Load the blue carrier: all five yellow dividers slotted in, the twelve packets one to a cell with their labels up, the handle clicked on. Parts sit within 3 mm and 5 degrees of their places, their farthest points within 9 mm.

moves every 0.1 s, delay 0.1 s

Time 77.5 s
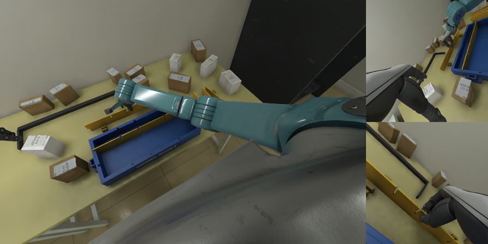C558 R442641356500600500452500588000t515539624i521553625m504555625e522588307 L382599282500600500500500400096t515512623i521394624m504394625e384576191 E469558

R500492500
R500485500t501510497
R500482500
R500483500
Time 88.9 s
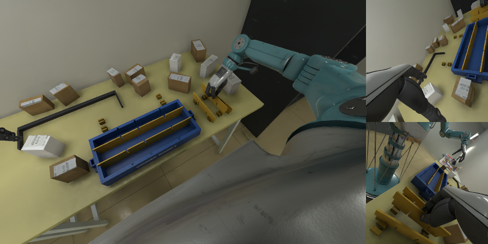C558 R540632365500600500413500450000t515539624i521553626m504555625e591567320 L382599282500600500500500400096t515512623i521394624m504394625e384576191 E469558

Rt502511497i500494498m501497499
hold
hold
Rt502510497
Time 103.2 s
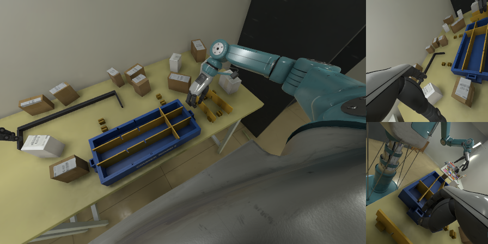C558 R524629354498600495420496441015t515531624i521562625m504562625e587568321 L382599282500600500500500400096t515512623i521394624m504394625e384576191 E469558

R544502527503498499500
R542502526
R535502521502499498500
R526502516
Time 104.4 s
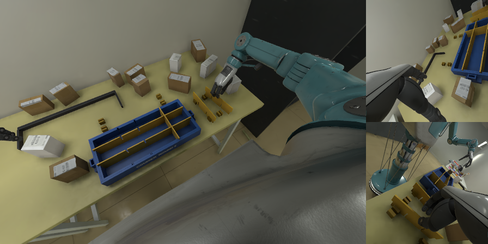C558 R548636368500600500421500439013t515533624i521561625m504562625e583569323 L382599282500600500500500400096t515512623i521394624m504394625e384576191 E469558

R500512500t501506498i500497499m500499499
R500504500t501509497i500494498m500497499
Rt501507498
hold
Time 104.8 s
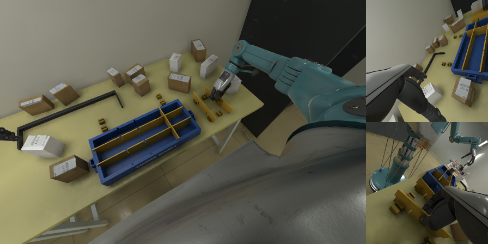C558 R547641368500600500421500439005t516539622i521557623m504560624e582570323 L382599282500600500500500400096t515512623i521394624m504394625e384576191 E469558

Ri500499500
hold
R500499500i500498500
R500492500t500502500
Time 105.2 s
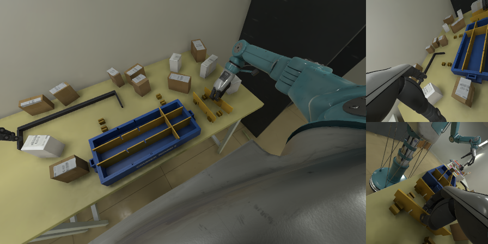C558 R548641368500600500421500439003t516540622i521557624m505559624e582570323 L382599282500600500500500400096t515512623i521394624m504394625e384576191 E469558

R500485500m500499500
R500482500i500498499
R500482500t500503499i500497499e509490501
R500489500m500499500
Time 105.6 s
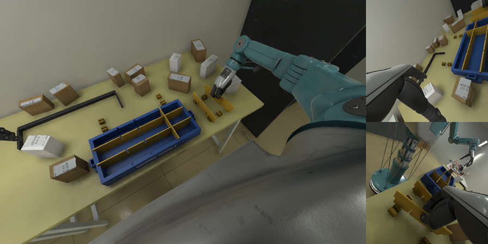C558 R548635368500600500421500439002t516540622i521556624m505559624e585567322 L382599282500600500500500400096t515512623i521394624m504394625e384576191 E469558

hold
hold
hold
Rt501503500
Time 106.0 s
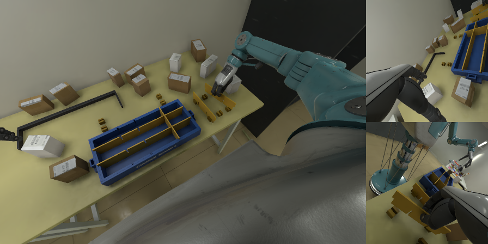C558 R548633368500600500421500439002t516541622i521556624m505558624e586566322 L382599282500600500500500400096t515512623i521394624m504394625e384576191 E469558

hold
hold
Rt501503499
hold
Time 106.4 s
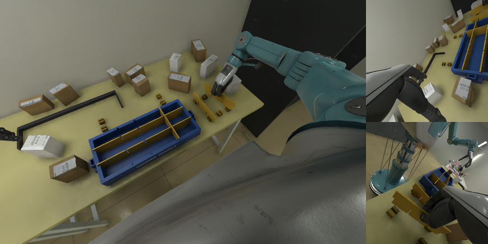C558 R548633368500600500421500439001t516541623i521556624m505558624e586566322 L382599282500600500500500400096t515512623i521394624m504394625e384575191 E469558

hold
hold
hold
hold
R498486499
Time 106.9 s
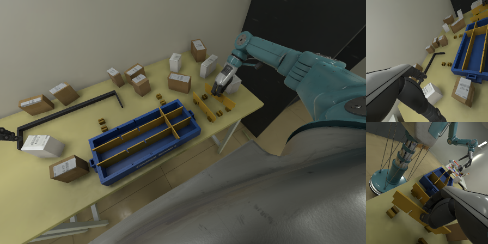C558 R548633368500600500421500439001t516541623i521556624m505558624e586566322 L382599282500600500500500400096t515512623i521394624m504394625e384575191 E469558

R494472497
R484468490500501500500
R472472482499502500500
R463481477499503501500
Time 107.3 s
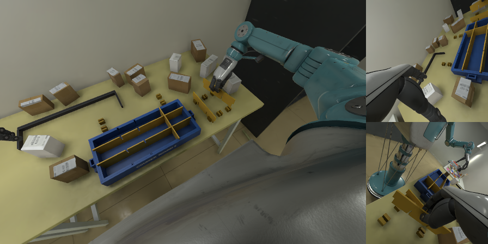C558 R540621364500600500420500440001t516541623i521556624m505558624e591563321 L382599282500600500500500400096t515512623i521394624m504394625e384575191 E469558

R458491474499503501500
R456498472499503501500e497503500
R456499472499503501500
R456499473500504501500
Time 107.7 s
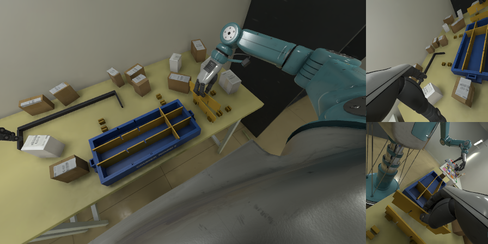C558 R522618353500600499417499444001t516541623i521556624m505558624e590564321 L382599282500600500500500400096t515512623i521394624m504394625e384576191 E469558

R455499473499504501500
R456499473499503501500
R456499473500503501500
R456499473500503501500
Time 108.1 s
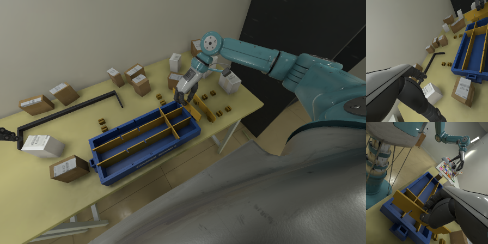C558 R502618342499600499414499448001t516541623i521556624m505558624e583569323 L382599282500600500500500400096t515512623i521394624m504394625e384576191 E469558

R455498473499503501500
R455498473499503501500e473508506
R456499473500503501500
R456499472500503501500
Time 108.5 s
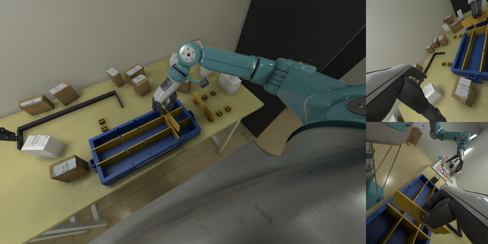C558 R483617330498600498412498452001t516541623i521556624m505558624e571573325 L382599282500600500500500400096t515512623i521394624m504394625e384576191 E469558

R456499472499503501500
R458502474500503501500
R462506477500503500500
R475512485
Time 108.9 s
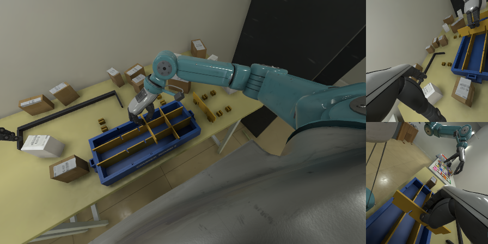C558 R464618319498600498410497456001t516541623i521556624m505558624e556577325 L382599282500600500500500400096t515512623i521394624m504394625e384575191 E469558

R488516493500501501500
R497513497
R500505499
hold
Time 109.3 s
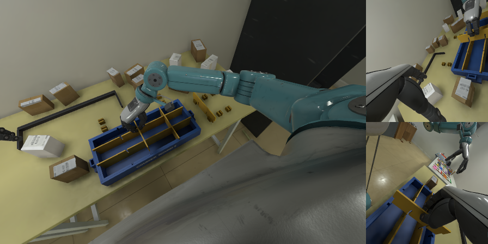C558 R461623317497600498410497457001t516541623i521556624m505558624e554579324 L382599282500600500500500400096t515512623i521394624m504394625e384576191 E469558

hold
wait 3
R500503500
R500506501
R500508501
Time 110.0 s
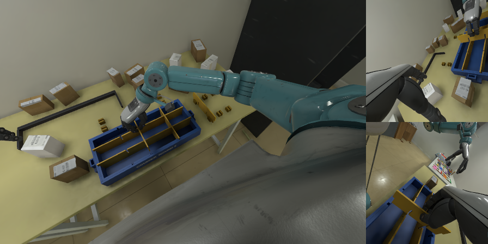C558 R461624318497600498410496457001t516541623i521556624m505558624e554580323 L382599282500600500500500400096t515512623i521394624m504394625e384576191 E469558

R500510500
R500511500
R501512500
R500514500
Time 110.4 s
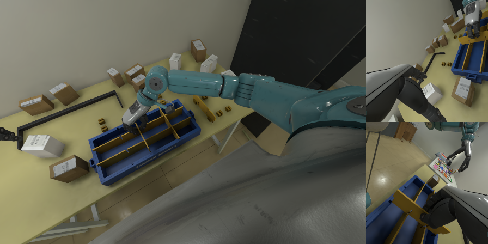C558 R461628318497600498410496457001t516541622i521556624m505558624e554581322 L382599282500600500500500400096t515512623i521394624m504394625e384576191 E469558

R500515500
R500516500
R500516500
R500515500
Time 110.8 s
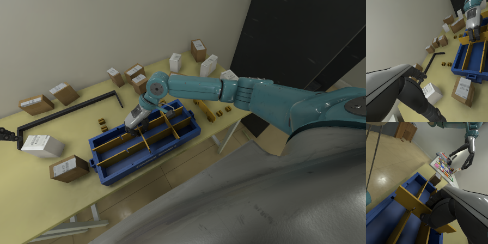C558 R461634318497600498410496457001t516541622i521556624m505558624e553584321 L382599282500600500500500400096t515512623i521394624m504394625e384576191 E469558

R501513500
R501511500
R500509500
R500507500
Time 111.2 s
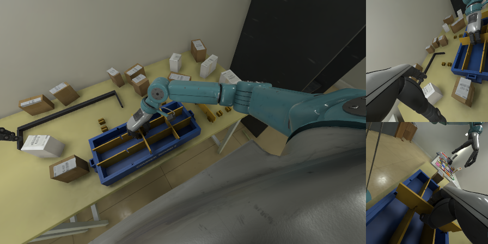C558 R461638318497600498410496457001t516541622i521556624m505558624e553585319 L382599282500600500500500400096t515512623i521394624m504394625e384576191 E469558

hold
hold
hold
Rt499497501i500503501m500501501
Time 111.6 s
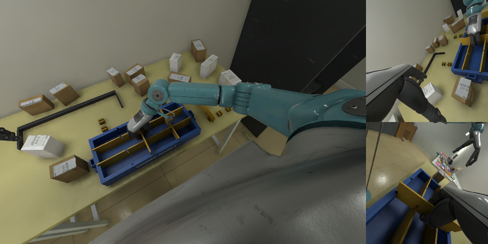C558 R461639318497600498410496457001t516541622i521556624m505558624e553585319 L382599282500600500500500400096t515512623i521394624m504394625e384576191 E469558

Rt499501500i499500500m500500501
R500499500498500498500t500505499i499497500m500499500
R499497501497500495500t500506498i500496499
R498497501497500494500i500496499m500497499
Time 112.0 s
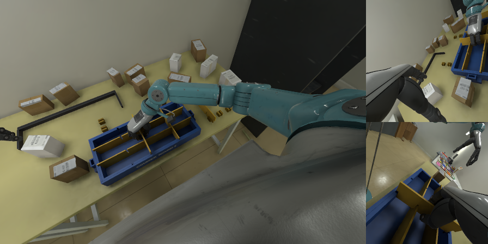C558 R461639318499600496410498457002t516541623i520557625m505559625e551585320 L382599282500600500500500400096t515512623i521394624m504394625e384576191 E469558

R498498501498500495500t500505498
R499499501499500497500
hold
hold
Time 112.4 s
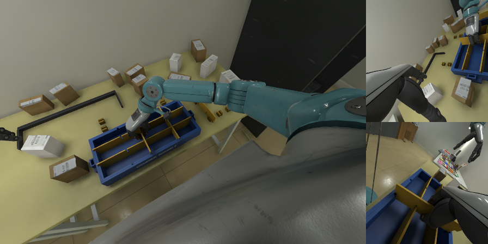C558 R461639318505600494410502457001t516541623i521556624m504558625e548584320 L382599282500600500500500400096t515512623i521394624m504394625e384575191 E469558

hold
hold
Rt500503499i500498499m500499499
Rt500501500i500501500m500501500
Rt500499500
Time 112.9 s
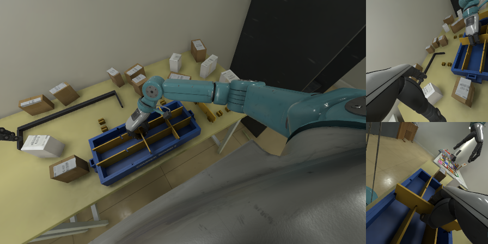C558 R461639318505600494410502457002t516541623i521557624m504558624e548584320 L382599282500600500500500400096t515512623i521394624m504394625e384575191 E469558

Rt500498500i500502500m500502500
hold
hold
R500499499500499500500t500497500
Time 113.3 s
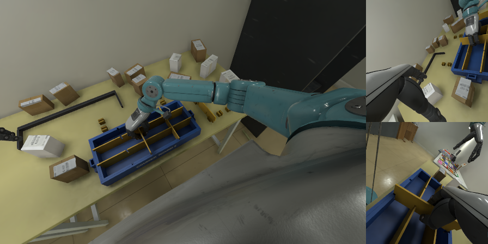C558 R461639318505600494410502457005t516539623i521559624m504560624e548584320 L382599282500600500500500400096t515512623i521394624m504394625e384576191 E469558

R500497499t500496501i500502501m500501501
R501494499501498501500t500495501
R502491499502497502500
R502488498503497503500t500497501i500501500
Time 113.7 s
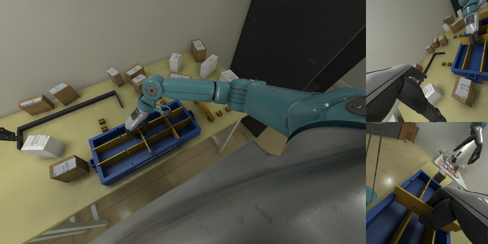C558 R461636318504600495411501454011t516534624i521560625m504561625e549583321 L382599282500600500500500400096t515512623i521394624m504394625e384575191 E469558

R501487497503497503500
R501488498503497502500
R501490499502497501500
R501494499501498501500
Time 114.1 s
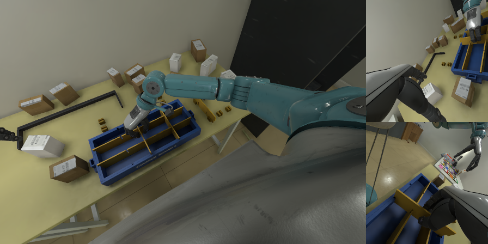C558 R462631317501600500413500450013t515532624i521561625m504561625e551582322 L382599282500600500500500400096t515512623i521394624m504394625e384576191 E469558

R500497500
hold
R500500500
hold
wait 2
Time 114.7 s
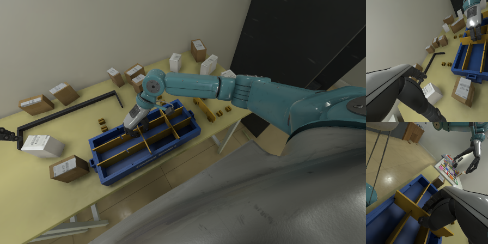C558 R462630317500600500414500450013t515532624i521561625m504561625e551581322 L382599282500600500500500400096t515512623i521394624m504394625e384575191 E469558

Rt500505500i500496500m500495500
hold
Rt500505500i500496500m500494500
Rt500505500i500495500m500494500
Rt500505500m500499500
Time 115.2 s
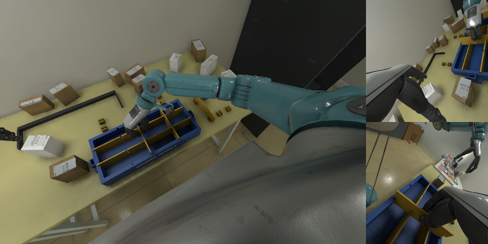C558 R462630317500600500414500450003t516538625i521556625m504555626e551581322 L382599282500600500500500400096t515512623i521394624m504394625e384576191 E469558

Rt500503500i500495500
Rt500503499i500499500m500497499
Rt500507497i500496498m500494498
Rt501511496i499493497m500493498
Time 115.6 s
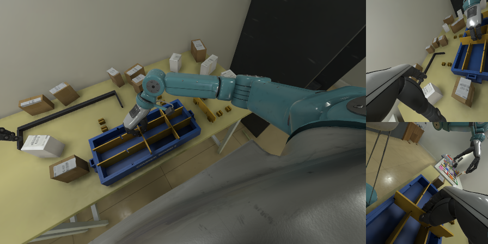C558 R462630317500600500414500450001t515539625i521555626m504555626e551581322 L382599282500600500500500400096t515512623i521394624m504394625e384576191 E469558

Rt501512495i499492496m500494497
R500499501499500500500
R499497502497500499500i500493497
R498495502496500497500t501512496i500494498
R498494502495500497500e492493504
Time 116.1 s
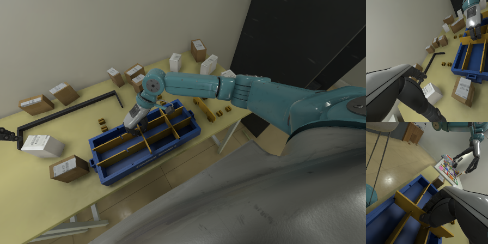C558 R461630317501600497414499450000t515539624i521554625m504554626e550581323 L382599282500600500500500400096t515512623i521394624m504394625e384575191 E469558

R499494502495500497500
R499494503495500497500
R499496502496500498500
R499498501
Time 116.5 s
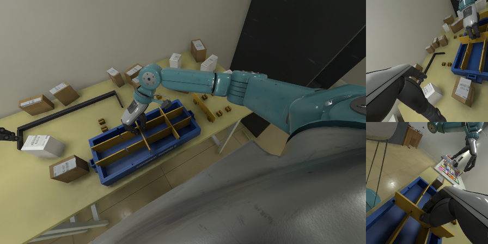C558 R461627318505599490414500449000t515539624i521554625m504554626e547579324 L382599282500600500500500400096t515512623i521394624m504394625e384576191 E469558

R500498500
hold
hold
hold
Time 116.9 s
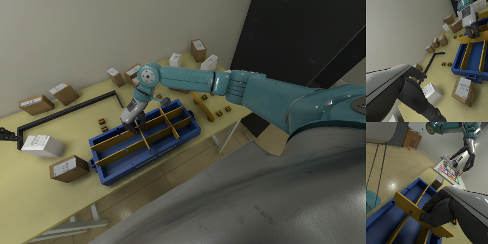C558 R461627318506599489414499449000t515539624i521554625m504554626e547579324 L382599282500600500500500400096t515512623i521394624m504394625e384576191 E469558

Rt502512496
hold
hold
Rt501512496
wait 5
R499500499500500499500
R499500499499499498500
R499502499499499497500
R499503499
R500504500
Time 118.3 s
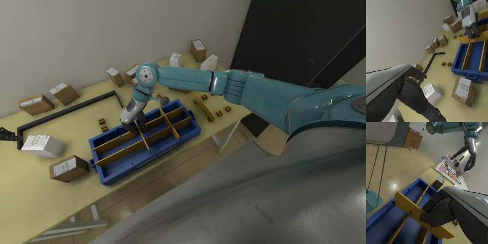C558 R461627317509599488414501449000t515539624i521554625m504554625e545578324 L382599282500600500500500400096t515512623i521394624m504394625e384576191 E469558

R500505499
R500506499
R500505500
R500505500
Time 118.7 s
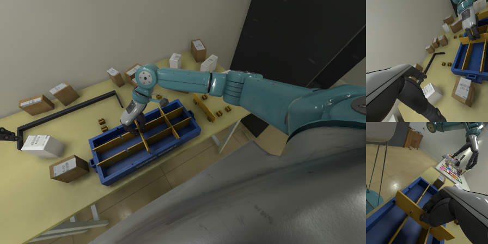C558 R461630317509599488414502449000t516540624i521554625m504553625e545579323 L382599282500600500500500400096t515512623i521394624m504394625e384576191 E469558

R500505500
R500505499
R500499500
hold
